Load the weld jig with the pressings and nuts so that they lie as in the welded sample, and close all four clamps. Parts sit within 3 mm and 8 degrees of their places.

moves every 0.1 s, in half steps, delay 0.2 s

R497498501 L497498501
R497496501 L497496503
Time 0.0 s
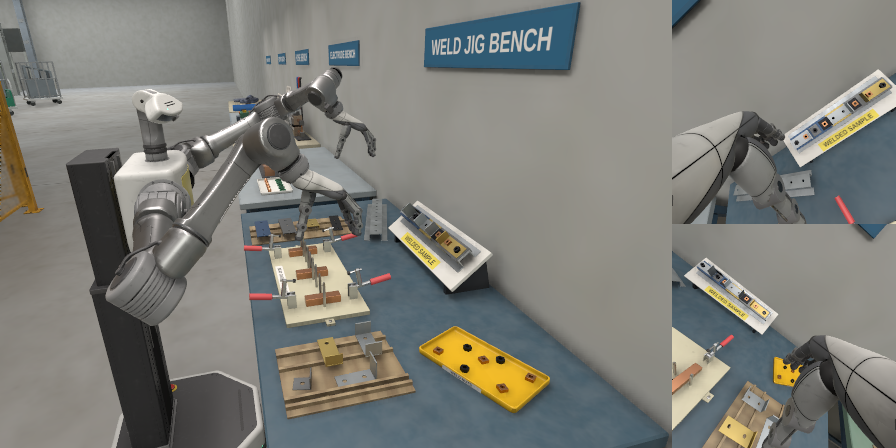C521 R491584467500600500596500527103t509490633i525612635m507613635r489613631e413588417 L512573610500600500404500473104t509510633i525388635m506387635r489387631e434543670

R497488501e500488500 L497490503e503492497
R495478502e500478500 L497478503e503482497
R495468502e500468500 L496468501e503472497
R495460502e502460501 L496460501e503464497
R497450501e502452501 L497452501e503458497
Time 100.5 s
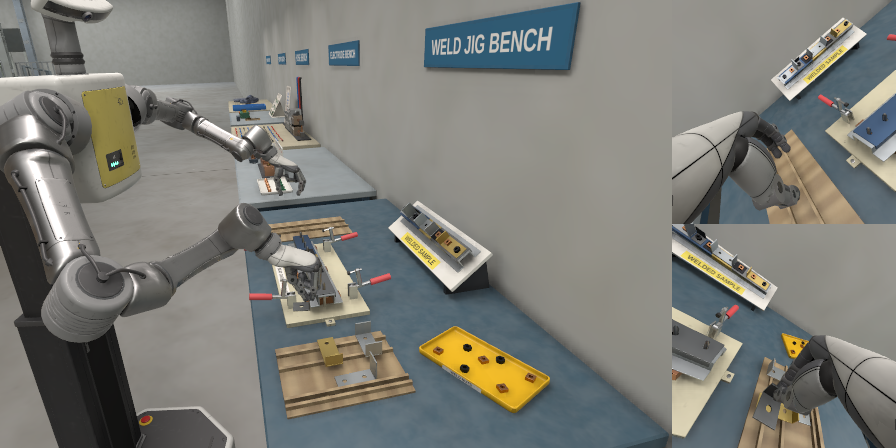C521 R478627474511599501599489506000t518545634i518557635m507549568r489547560e403580395 L451614643500600500401500488050t513482634i526417636m507416636r489456571e344541668

R490494609t505539477e544526590
R490494609500496500500t505539477e541522593
R492492610500494500500t505539477i509459473e537516597
R491494607500494500500t505538477e533512597
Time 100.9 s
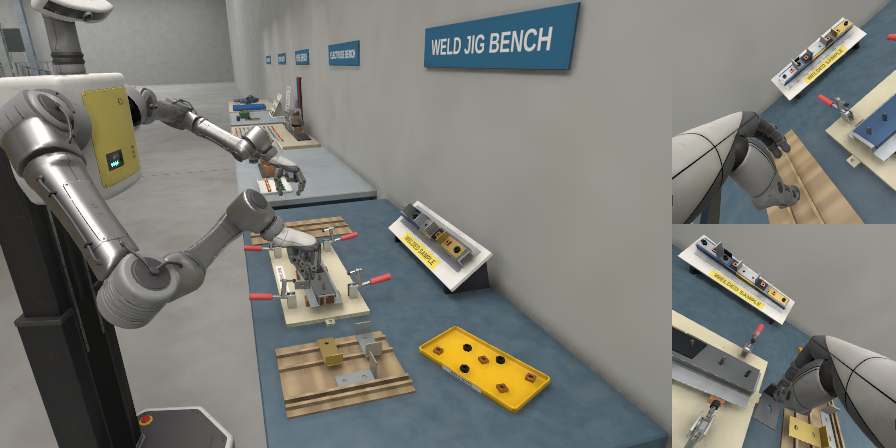C521 R477626498510599501599490510000t518545634i518557635m507549568r489547560e413587413 L451614643500600500401500488050t513482634i526417636m507416636r489456571e344541668

R491492607t505538477e530508598
R490494609501496498500t505538477e528504599
R492494610501494498500t505538477e523500600
R493492608500494500500t505538477e519496600
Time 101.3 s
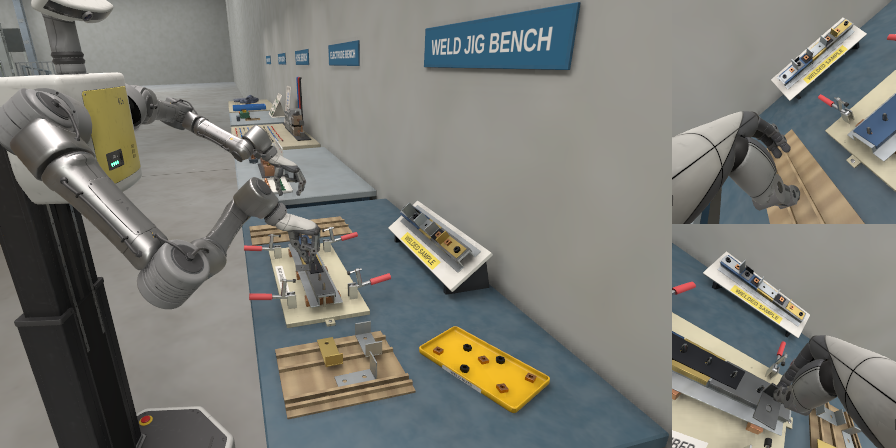C521 R476625522510599501599490513000t518545633i518557635m507549567r489547560e420590433 L451614643500600500401500488050t513482634i526417636m507416636r489456571e344541668

R490492609502494501500t505538477e514490601
R490494609t505538477e510486601
R491494607501496498500t505538477e507482603
R491496607501494498500t505538478e501480603
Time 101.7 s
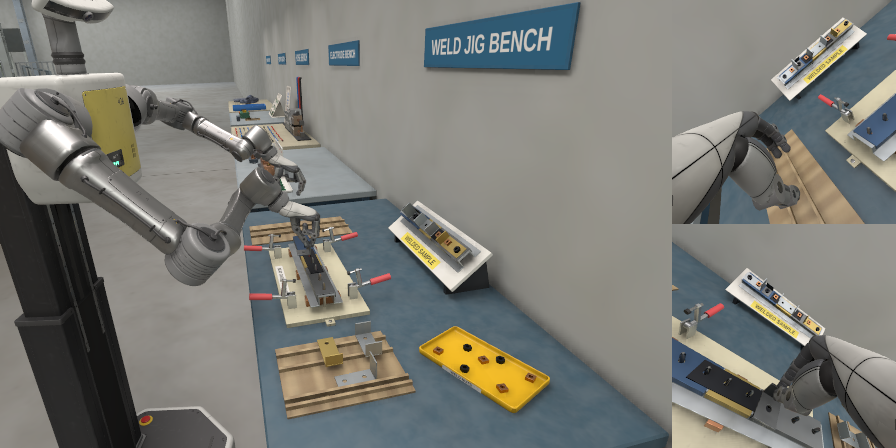C521 R475624545510600501598490517000t518545633i518557635m507549567r489547560e424589454 L451614643500600500401500488050t513482634i526417636m507416636r489456571e344541668

R491498607t505538478e507466598
R492506599503496499500t505538478e520448586
R492516580503496499500t505538477e523444572
R495522554t505538477e517452553
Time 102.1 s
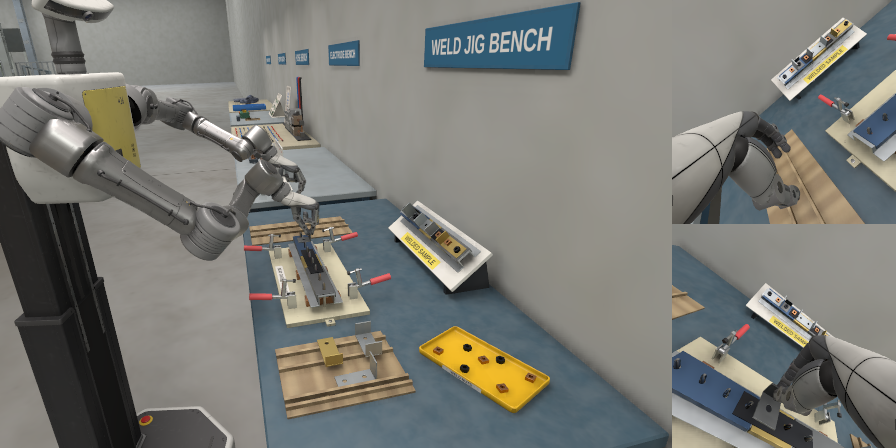C521 R473624569510599501597490520000t518545633i518557635m507549567r489547560e426584476 L451614643500600500401500488050t513482634i526417636m507416636r489456571e344541668

R499524527503498499500t505538478e512466532
R499520508t505538478e510478514
Rt505538478
Rt505538478
